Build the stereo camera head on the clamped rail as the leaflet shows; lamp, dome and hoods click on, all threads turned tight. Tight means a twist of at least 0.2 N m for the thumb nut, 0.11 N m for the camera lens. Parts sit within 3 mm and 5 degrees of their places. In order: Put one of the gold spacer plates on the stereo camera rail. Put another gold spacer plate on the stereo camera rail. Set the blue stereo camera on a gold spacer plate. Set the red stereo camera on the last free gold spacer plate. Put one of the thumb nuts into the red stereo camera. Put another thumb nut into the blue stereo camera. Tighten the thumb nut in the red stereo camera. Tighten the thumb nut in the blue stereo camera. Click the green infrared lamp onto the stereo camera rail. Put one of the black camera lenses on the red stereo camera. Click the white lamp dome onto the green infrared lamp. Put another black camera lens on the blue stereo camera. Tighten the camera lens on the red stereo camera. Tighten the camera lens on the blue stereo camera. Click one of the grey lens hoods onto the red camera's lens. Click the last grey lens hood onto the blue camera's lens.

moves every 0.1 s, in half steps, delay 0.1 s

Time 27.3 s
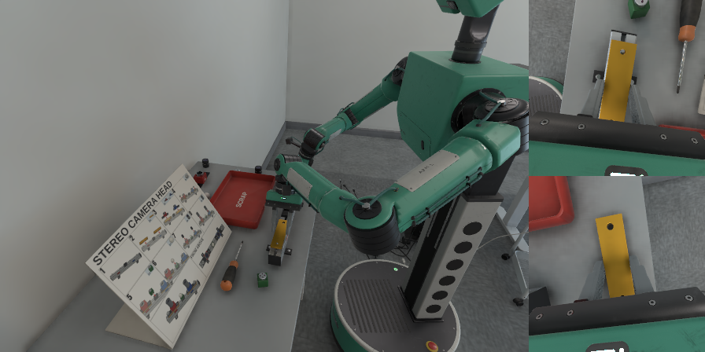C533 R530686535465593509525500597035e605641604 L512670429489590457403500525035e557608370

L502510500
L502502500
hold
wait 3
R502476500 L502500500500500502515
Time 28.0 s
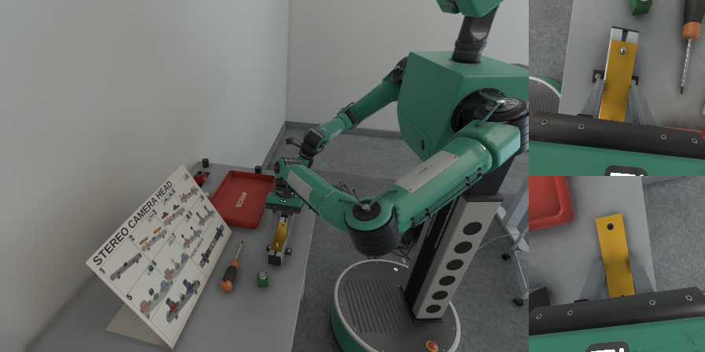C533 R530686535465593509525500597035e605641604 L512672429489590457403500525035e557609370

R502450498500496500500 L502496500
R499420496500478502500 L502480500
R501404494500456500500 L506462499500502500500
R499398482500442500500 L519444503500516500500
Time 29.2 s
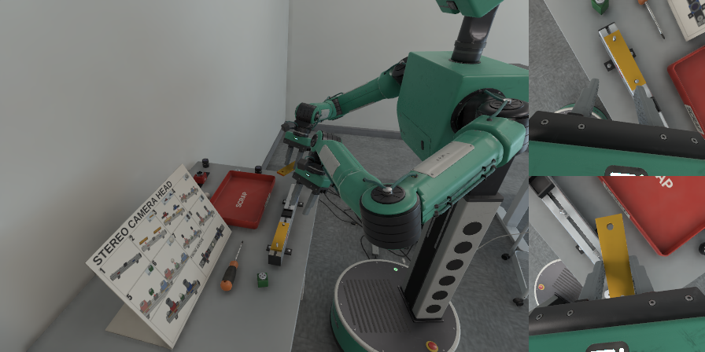C533 R526656507477593471422501563035e584628602 L527649434464590476443500582050e559592358

R485516405500436500500 L536468512500536500500
R488526429498454500500 L521480507500518498500
R495532456498474502500 L509492503500506498500
R499522484500488502500
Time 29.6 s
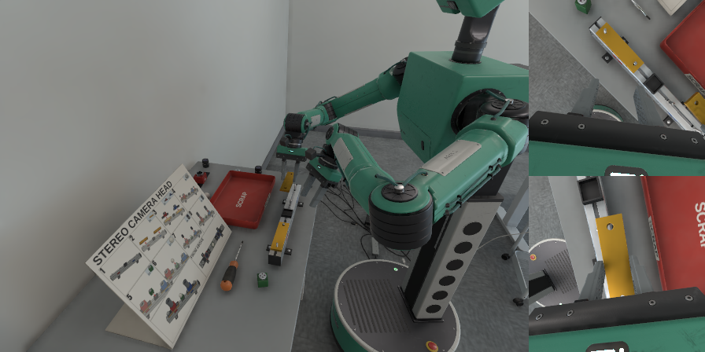C533 R522661489491593463404501527035e573629589 L533643436460590484463500593050e561587354

R501506496
hold
hold
R514504498498502500500
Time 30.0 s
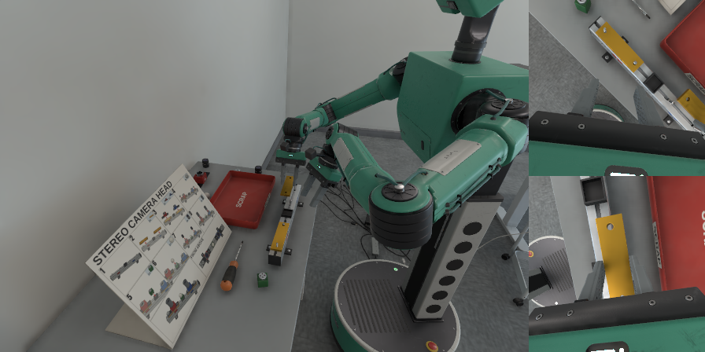C533 R522663488492593463403501524035e572630587 L533643436460590484463500593050e561587354

R526510496496502501500
R528510496
R522508496498500500500
R514510498
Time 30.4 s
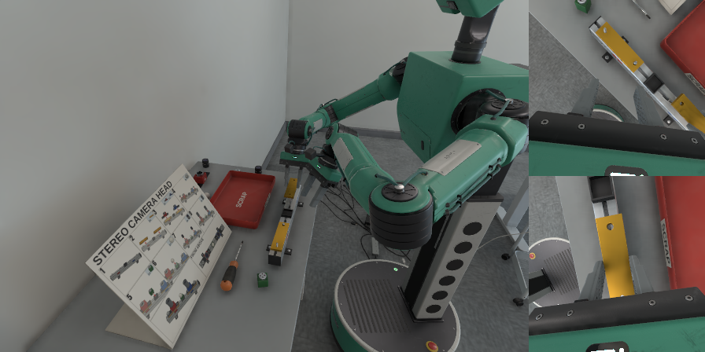C533 R527665487491592462403501525035e575632588 L533643436460590484463500593050e561587354

R506512499
R502510500
R502510500
R502514502
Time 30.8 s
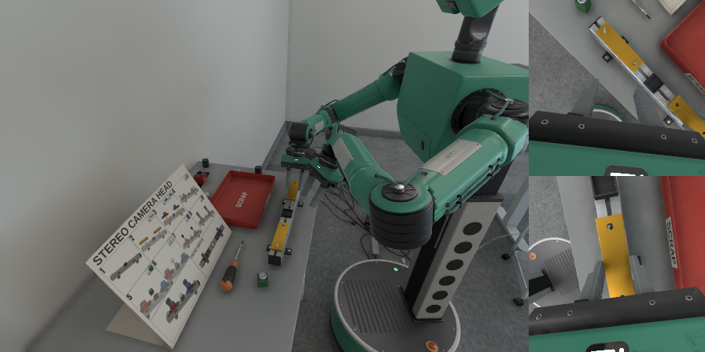C533 R527668487491592462403501525035e576633588 L533643436460590484463500593050e561587354

R502518502
R502520500
R502518500
R502510500
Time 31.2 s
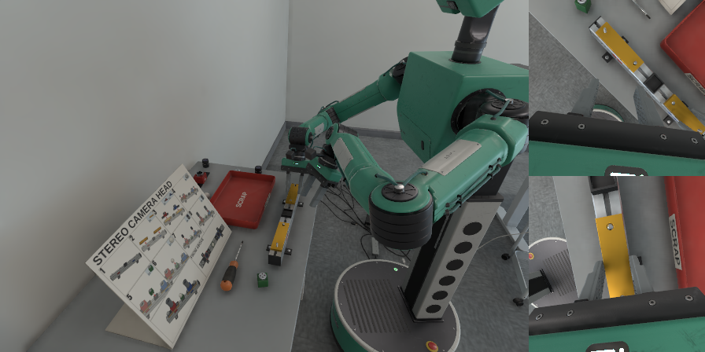C533 R527672487491592462403501525035e577634588 L533643436460590484463500593050e561587354

hold
hold
R502500502500500500515
hold
hold
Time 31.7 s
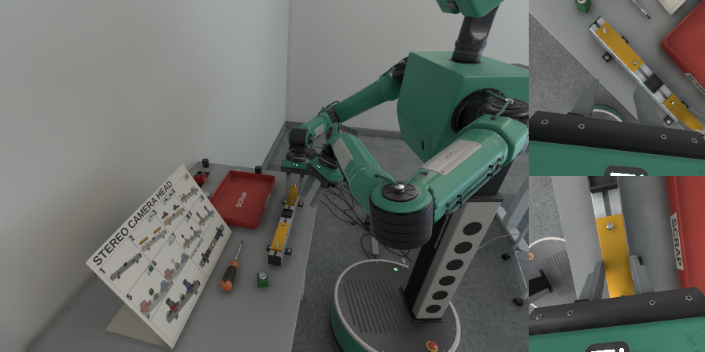C533 R527673487491592462403501525043e577634588 L533643436460590484463500593050e561587354

R502498500
R502488500
R502468500
R494448513500506500500
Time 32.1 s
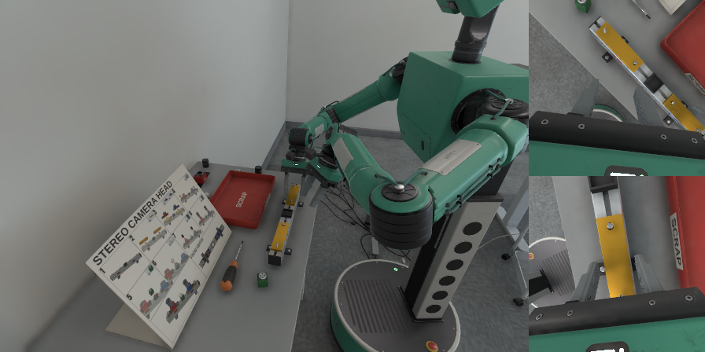C533 R527672487491592462403501525050e577634588 L533643436460590484463500593050e561587354

R485436531498516500500
R474430549498526500500
R466430562498538500500
R461434569498546502500
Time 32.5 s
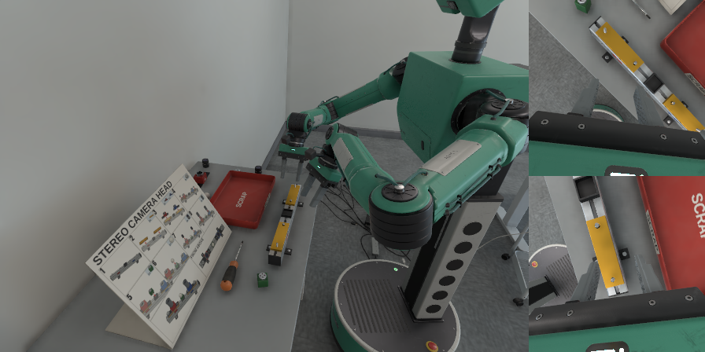C533 R522657496484592463409501542050e576628594 L533643436460590484463500593050e561587354

R461436569496546503500
R468444562498538502500
R474456549498528502500
R483472531500516500500
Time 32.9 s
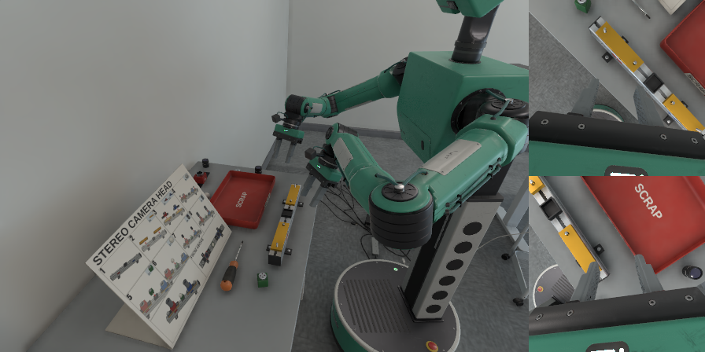C533 R515646508474591467424501565050e578624600 L533643437460590484463500593050e561587354

R494486513500506500500
R500496502
hold
hold
B501499504
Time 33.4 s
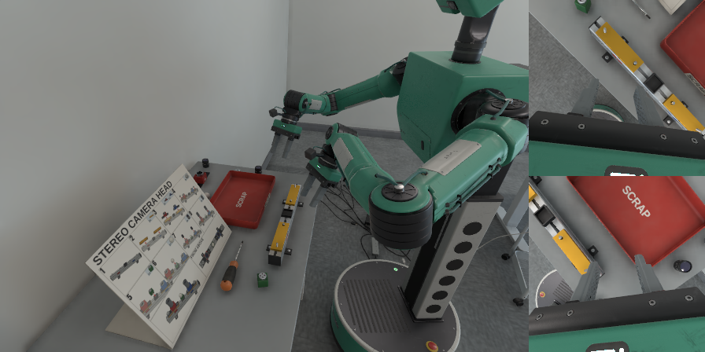C533 R513644511472591468427501568050e578622601 L533643436460590484463500593050e561587354

B503498514
B506497528
B509495541
B512494554
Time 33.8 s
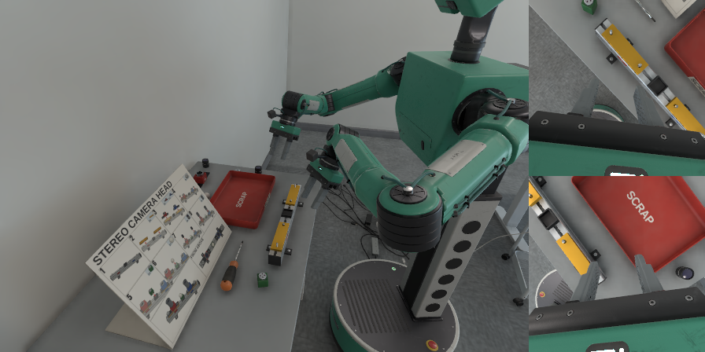C533 R510644504474591467423501564050e566622596 L534643431461590481457500590050e568587348

B514493563
B515492570
B516491574
B516492574
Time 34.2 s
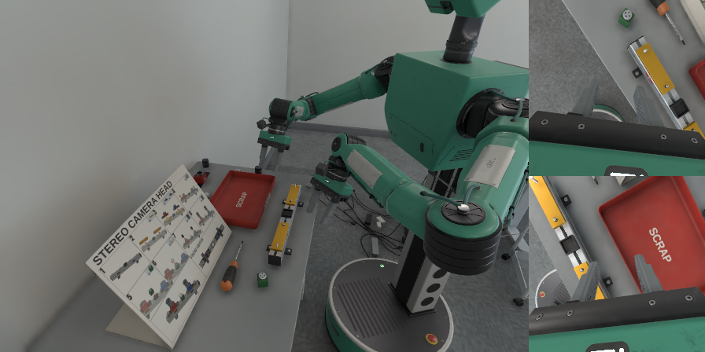C533 R501644478481591462412501548050e537622579 L538643411466590474441500581050e590587336

B515492569
B514493564
B512494554
B510495543
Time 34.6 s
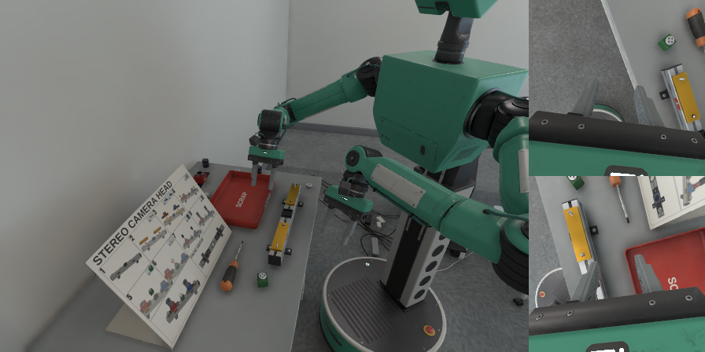C533 R497644453488591460405501531050e519622562 L546643393471590469427500569050e607587330

B506496528
B503498514
hold
hold
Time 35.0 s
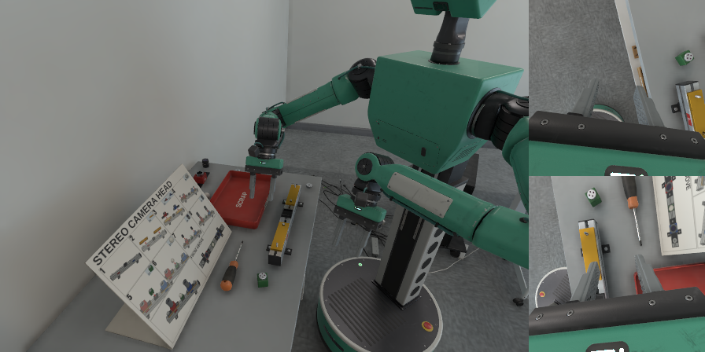C533 R497644439492591459403501522050e508622551 L551643385474590466421500562050e617587327

hold
hold
R490504528500510500500
R477510558500522500500
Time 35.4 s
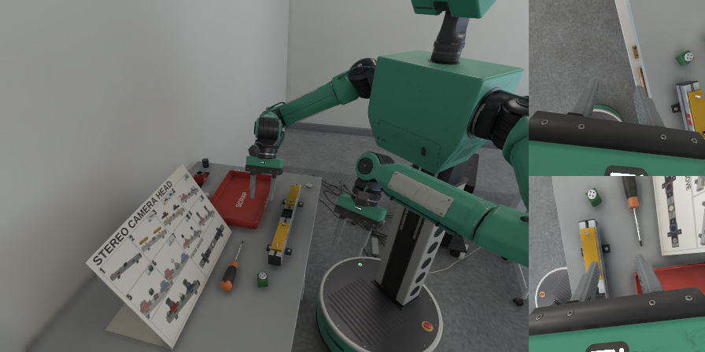C533 R497644440492591459403501522050e508622551 L551643385474590466421500562050e617587327

R449510575498536500500
R425510575498546502500
R405508566498554502500
R396504557498560502517
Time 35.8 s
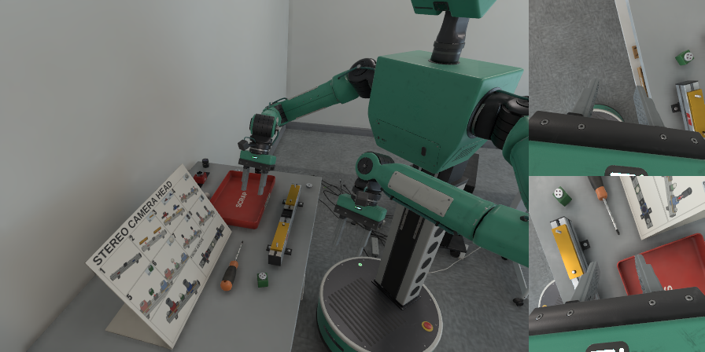C533 R487646453481590461411501545050e512620563 L552643385474590466421500562050e617587327

R393502550498562502500
R395502550498564502500
R395500552498568502500
R395500552501568504500
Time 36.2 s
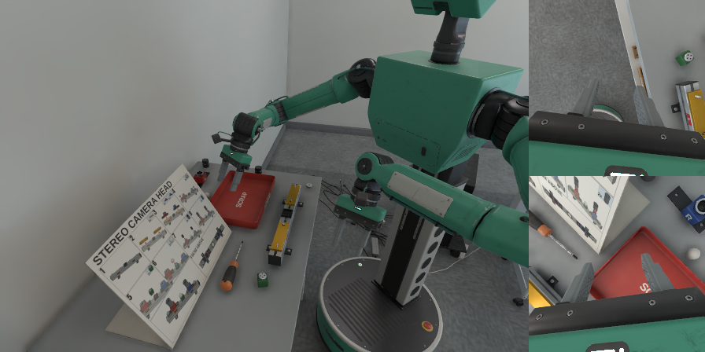C533 R461648466464590475445501584067e512620564 L551643385474590466421500562050e617587327

R395500552501568504500
R397502551501564504500
R401512551501562504500
R408526547501558504500
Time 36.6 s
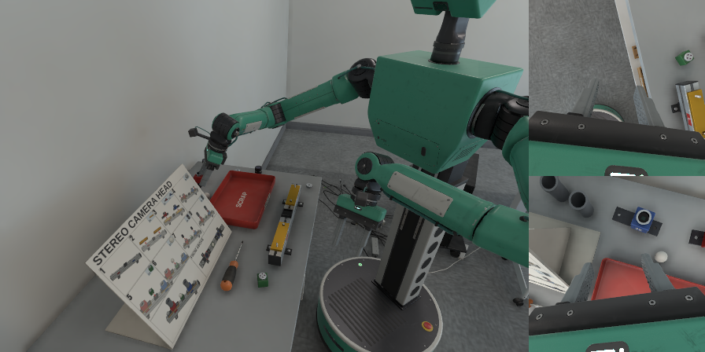C533 R441649476456589493486501599067e510620559 L551643385474590466421500562050e617587327

R433554535501552504500
R459578523501544504500e495514456
R484578511500530502500e497508472
R497560505500518502500e499508480
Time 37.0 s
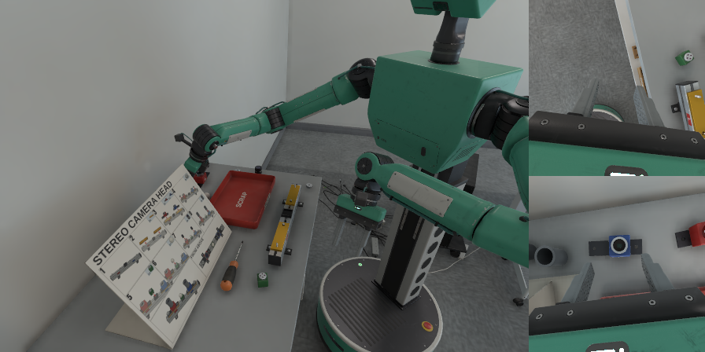C533 R425660484456589511524500597067e508622550 L551643385474590466421500562050e617587327

R504532499500508502500
hold
hold
hold
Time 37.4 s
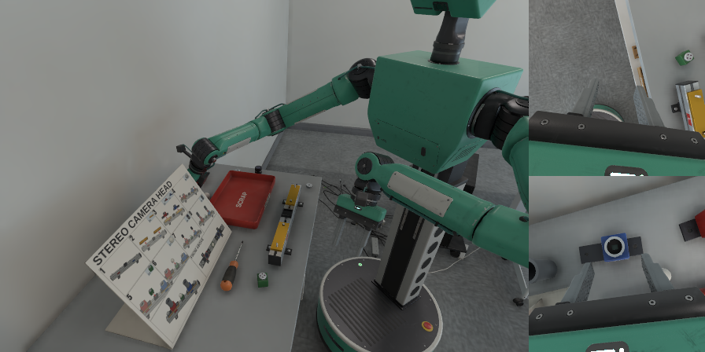C533 R425669484456589515533500595067e508623548 L551643385474590466421500562050e617587327

hold
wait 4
R488520502
R473544506500502500500e491490481
R469554511e489490480
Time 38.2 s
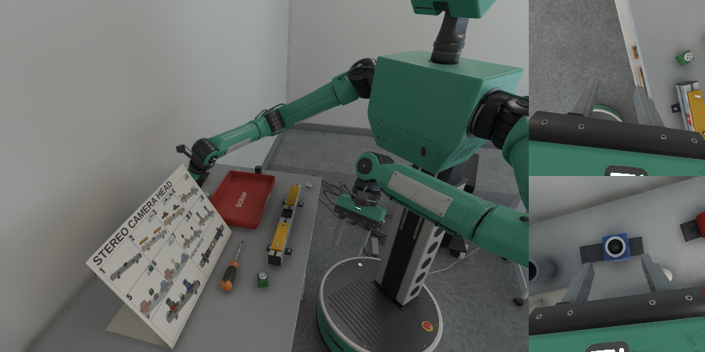C533 R424670484456589515532500595067e508623547 L551643385474590466421500562050e617587327

R474546512
R483540509
R489528506
R494514503
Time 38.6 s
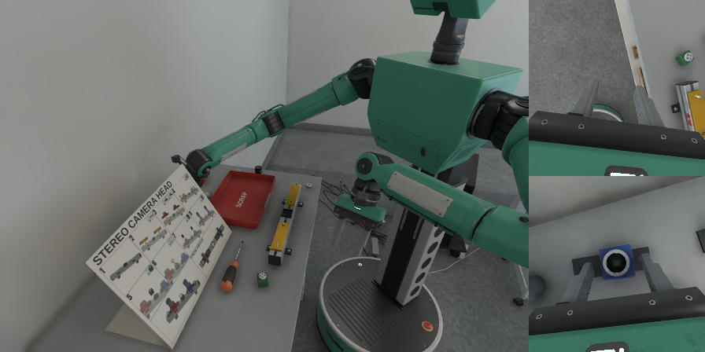C533 R418682486457589516533500594067e507623544 L551643385474590466421500562050e617587327

hold
hold
R502496500500500500460
R502496500500500500460
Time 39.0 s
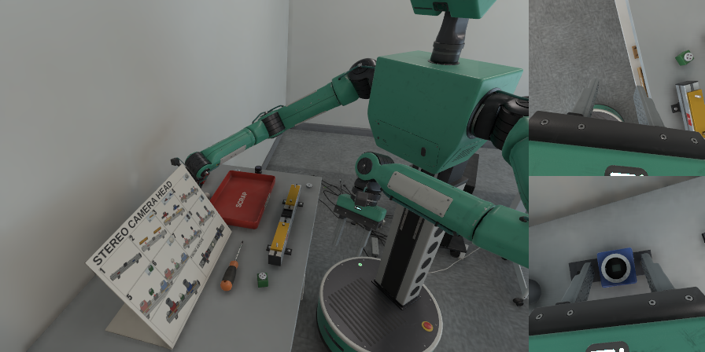C533 R417684486456589515533500594065e507623543 L551643385474590466421500562050e617587327

R504496499500500500460
R504498501500500502490
R502496502500500502490
R502496502500500500490
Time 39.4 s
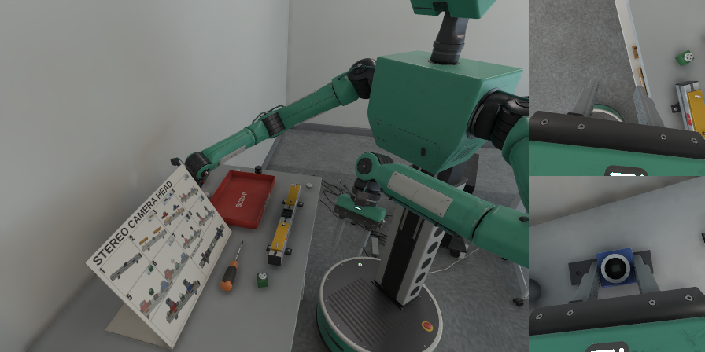C533 R417684486456588516533500594045e507623543 L551643385474590466421500562050e617587327

hold
hold
hold
hold
R502474500
